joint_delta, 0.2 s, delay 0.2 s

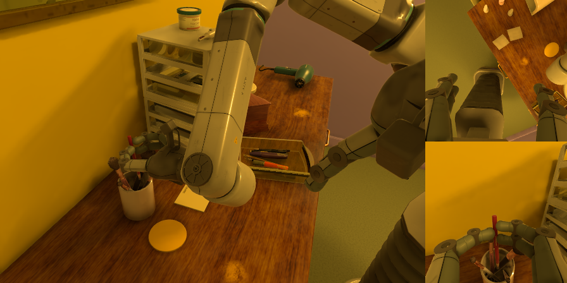R joints -47 140 27 105 -140 99 45, 580 -517 989, 39 -91 -15, -92 -39 0, 2, tips 0 -11 129, 12 8 130, -12 8 130. L joints 122 7 -92 74 -68 97 -22, 483 -88 1139, 0 0 -100, 0 -100 0, 126, tips 0 75 145, 12 -74 147, -12 -74 147. Torso joints 223. Camera 696 -42 1335, -45 -68 -57, -85 53 4

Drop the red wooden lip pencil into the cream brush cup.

R434520509472495500541498t500503499i500498499m500498499 L500500500501500500501500
